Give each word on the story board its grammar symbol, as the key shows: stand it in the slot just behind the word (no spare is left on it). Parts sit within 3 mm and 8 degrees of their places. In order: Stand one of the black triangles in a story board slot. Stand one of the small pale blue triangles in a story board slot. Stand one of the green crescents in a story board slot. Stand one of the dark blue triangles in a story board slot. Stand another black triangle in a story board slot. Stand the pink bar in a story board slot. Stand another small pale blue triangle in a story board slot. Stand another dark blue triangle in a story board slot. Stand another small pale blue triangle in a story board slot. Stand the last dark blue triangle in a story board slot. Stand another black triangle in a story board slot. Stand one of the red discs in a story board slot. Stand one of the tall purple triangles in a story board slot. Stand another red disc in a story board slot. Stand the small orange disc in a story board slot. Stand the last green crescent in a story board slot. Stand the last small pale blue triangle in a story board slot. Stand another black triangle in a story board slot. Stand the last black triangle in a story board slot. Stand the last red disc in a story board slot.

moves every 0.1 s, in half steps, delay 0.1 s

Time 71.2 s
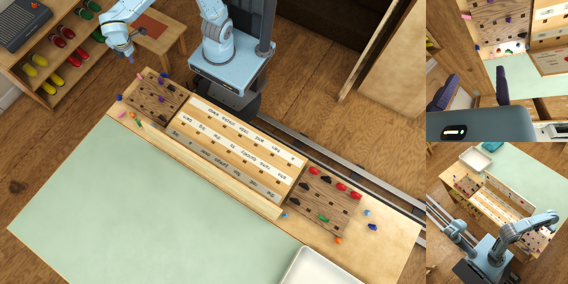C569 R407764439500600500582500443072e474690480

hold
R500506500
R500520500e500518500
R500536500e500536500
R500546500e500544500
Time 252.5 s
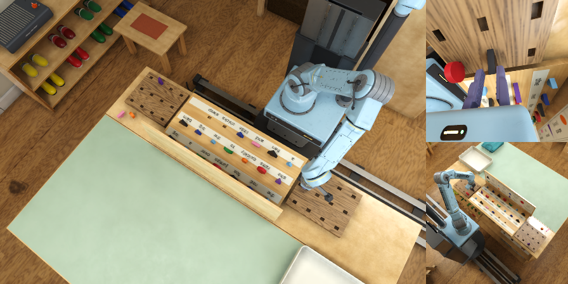C569 R575830324500600500443500418022e612725374

R500512503500500500478
R503506503
R502502501
hold
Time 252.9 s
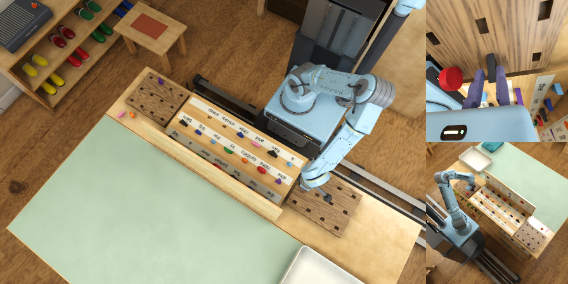C569 R575834325500600500443500418022e612727372

hold
hold
hold
hold
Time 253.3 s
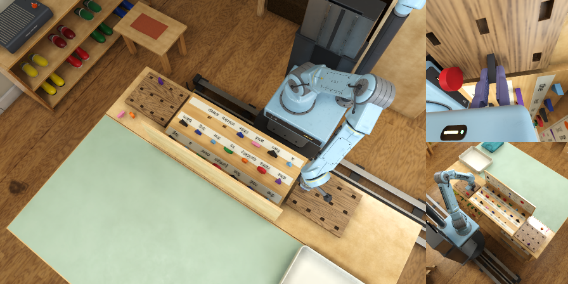C569 R575833325500600500443500418012e612727372

hold
hold
R500496500
R500474500
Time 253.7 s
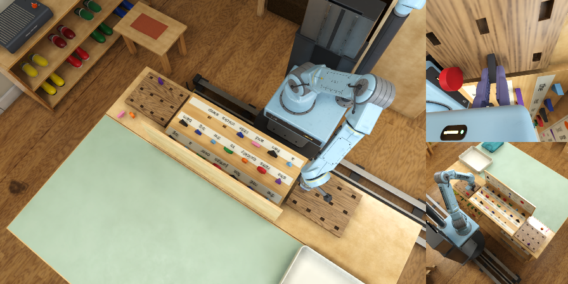C569 R575833325500600500443500418011e612727372

R497448503
R483434517
R466436531
R441456552
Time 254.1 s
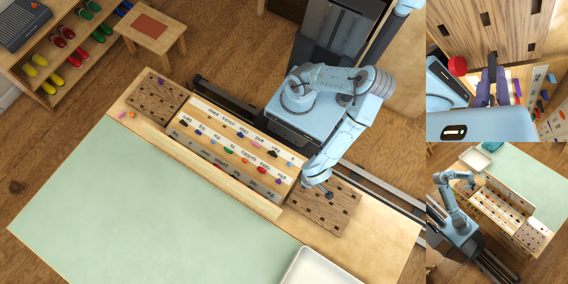C569 R573822327500600500444500417011e609719381

R423480571
R413494579
R411498582
R411500582
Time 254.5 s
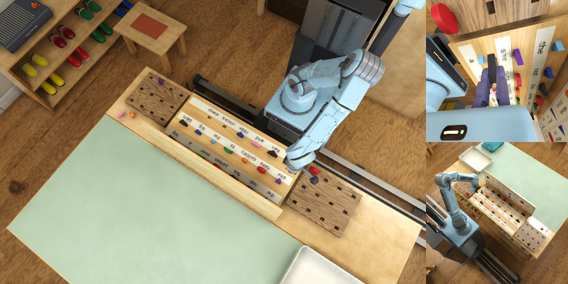C569 R556818343500600500443500418011e597712388

R412500580
R412500580
R412500580
R412500580
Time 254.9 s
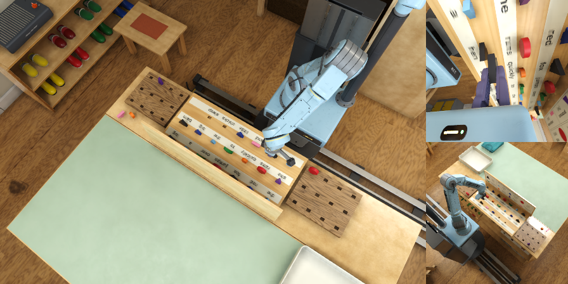C569 R539818358500600500443500418011e588710391

R411500582
R412500580e445502504
R412500580500502500500e443506499
R412500580
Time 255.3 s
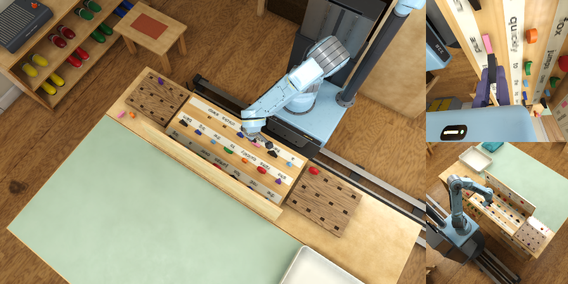C569 R518818378500600500443500418011e572709393

R412502580
R417512574
R429526563
R455538541
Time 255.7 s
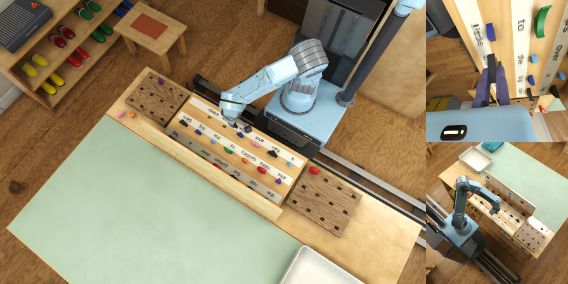C569 R500820395500600500443500418011e556712393

R480540517
R495526503
hold
hold
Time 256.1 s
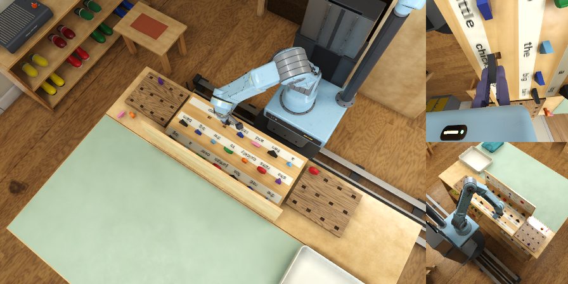C569 R495826399500600500443500418011e550715391

hold
hold
R498504499
R498508496
R497508495498498499500
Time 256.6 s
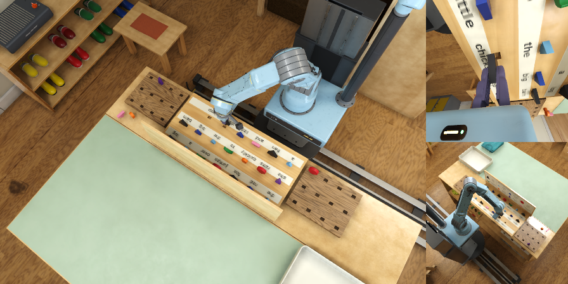C569 R495827399500600500443500418011e550715391

R495508493
R495508496
R497510497
R500510500
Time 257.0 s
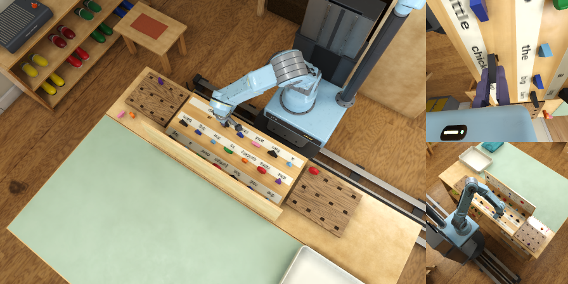C569 R494829398501600499444500417011e548717390

R500512500
R500510500
R500510500
R500512500
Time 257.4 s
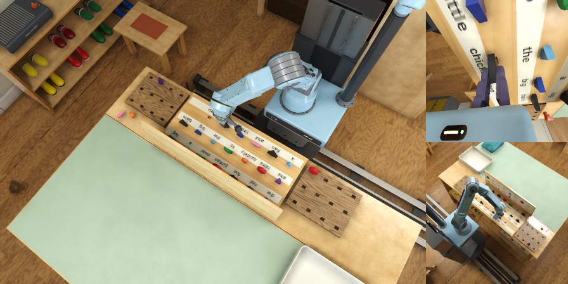C569 R494831398500600499443500418011e547718389

R500512500
R500510500
R500506500
hold
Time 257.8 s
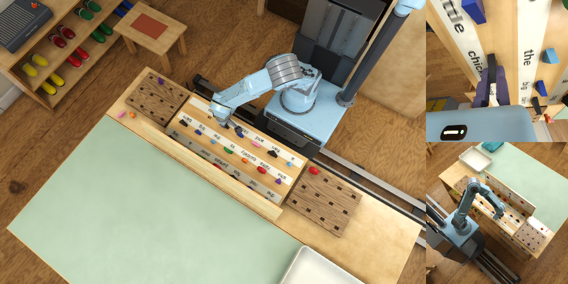C569 R494833398500600499444500417011e545719388

hold
R500502500500500500511
hold
hold
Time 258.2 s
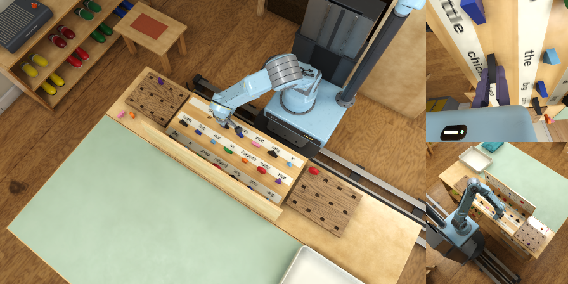C569 R494834398500600499444500417020e545719388

hold
hold
R500496497
R500484497
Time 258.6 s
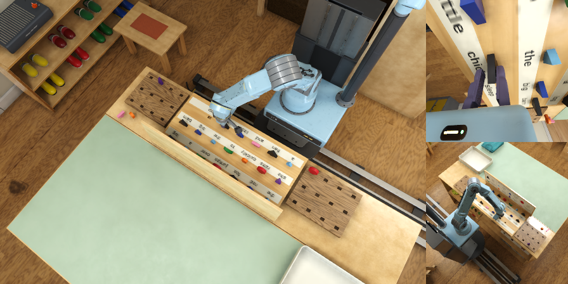C569 R494834398500600499444500417022e545719388

R498460499
R511442493
R539444475
R569462458
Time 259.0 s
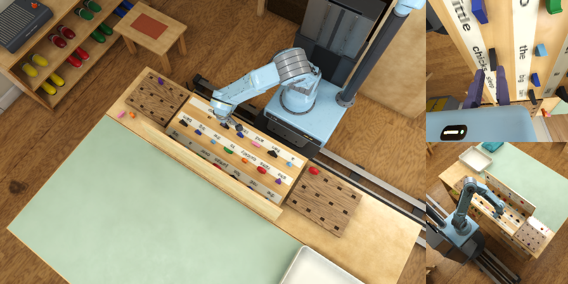C569 R496824396500600499443499418022e551715391

R592482444
R604496435
R608500434
R606500435500500500500
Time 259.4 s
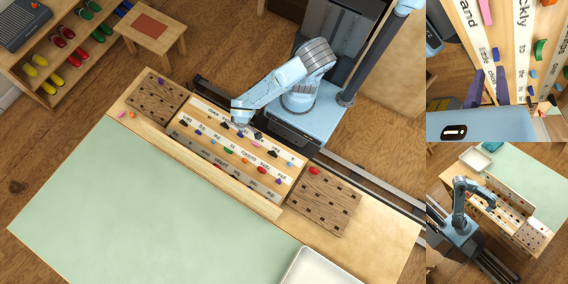C569 R519821381500600499443500418022e572709395

R606500435
R608500434500500500500e573496503
R608500434
R610502433
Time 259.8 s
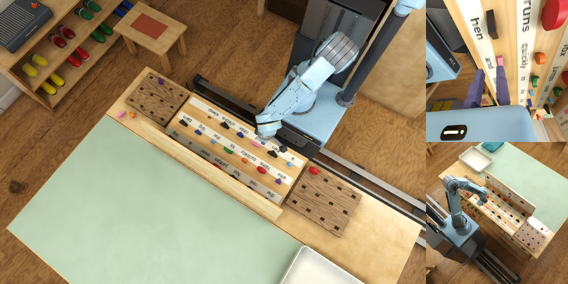C569 R539821369500600499443499418022e583707396

R606500435500500500500
R608500434
R607500431
R606500432
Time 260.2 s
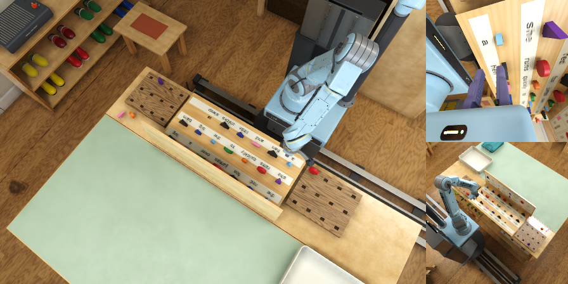C569 R566821352499600500443500418022e601710395

R604500435
R593506442
R562518460500500500500
R532524477
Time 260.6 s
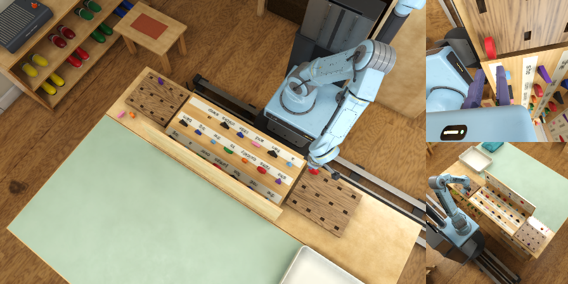C569 R584822341499600500443500418022e611713393

R511514491
hold
hold
hold
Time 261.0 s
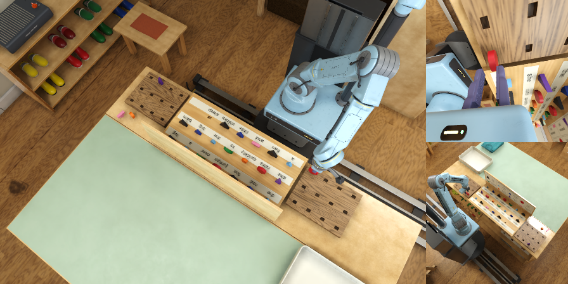C569 R586825340499600500443500418022e614715390

R500514500
R500528500
R500532500
R499528502
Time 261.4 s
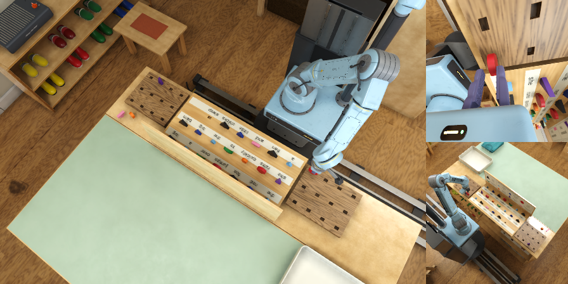C569 R586828340499600500443500418022e615717388

R502522501
R502512501501500498478
R502504504
hold
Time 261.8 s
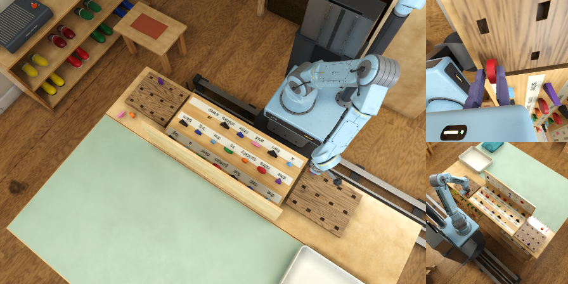C569 R586832340500600500443500418017e615719385

R500500500
hold
R500500500
R500496500
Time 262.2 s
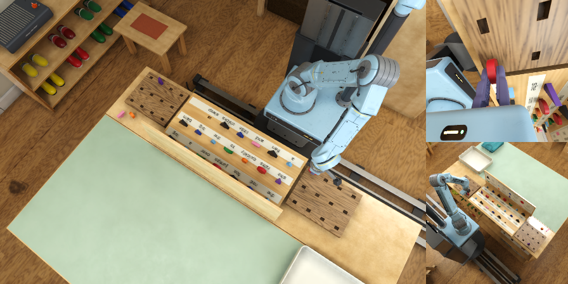C569 R586832340500600500443500418011e615719384

R500472500
R497448503
R487432510e489470554
R470428517
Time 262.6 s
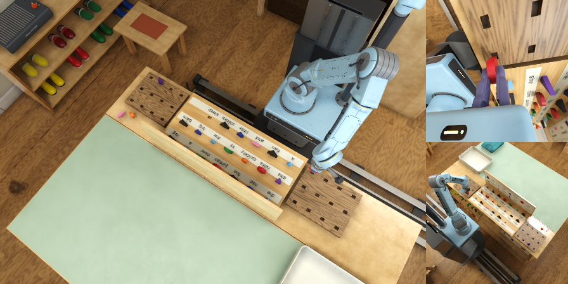C569 R586825341500600500443500418011e614716389

R445442535
R422462550
R409480559
R401494566
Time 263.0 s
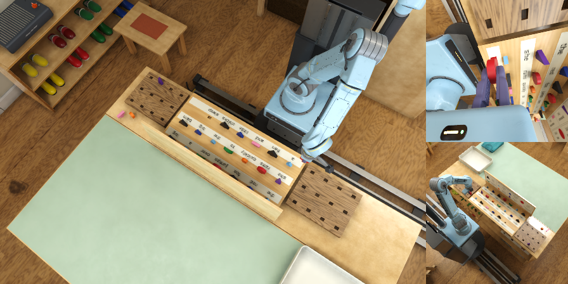C569 R572814349501600500443500418011e605709400

R398500566
R399500564
R398500566
R398502566
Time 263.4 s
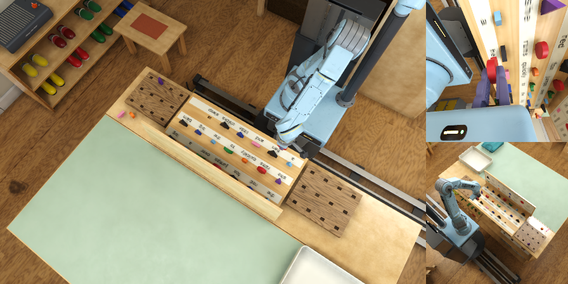C569 R548813365501600500443500418011e589704406

R398502566
R399500564
R402500561e458506478
R405502561e459512465
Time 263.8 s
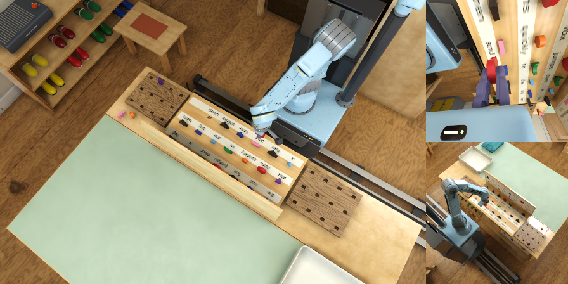C569 R529813378500600500443500418011e582704405

R406502560500500500500e451514465
R406500560e443514471
R403500563
R403500563
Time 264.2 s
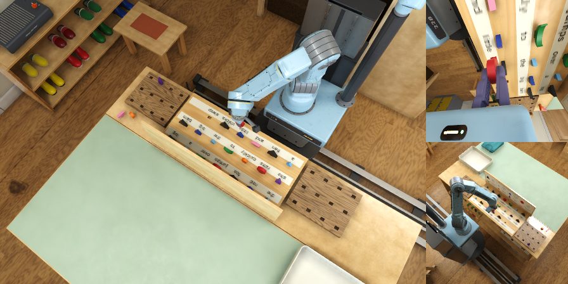C569 R509813391501600500443500418011e571707399

R401502563
R399502564
R409516559
R426540548
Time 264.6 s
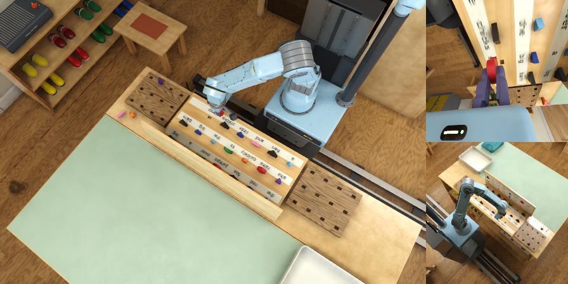C569 R487814405501600500443500418011e554712395

R453552528
R477552515
R496534505
R500516500
